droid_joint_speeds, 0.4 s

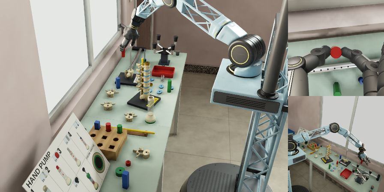R joints 24 64 -19 63 46 38 29, 902 -485 937, 43 -4 -90, -2 -100 4, 18, tips 0 -22 175, 30 105 172, 0 19 177, -30 104 171. Torso joints 588. Camera 52 1510 1815, 28 -81 -51, -94 -33 2

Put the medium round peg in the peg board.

[-0.19, -0.39, 0.08, 0.54, -0.02, -0.14, -0.17, 0.98, 0.000, 0.001, 0.003, 0.000, 0.000, 0.000, 0.000, 0.000, 0.000, 0.000, -0.012, 0.007, 0.000]
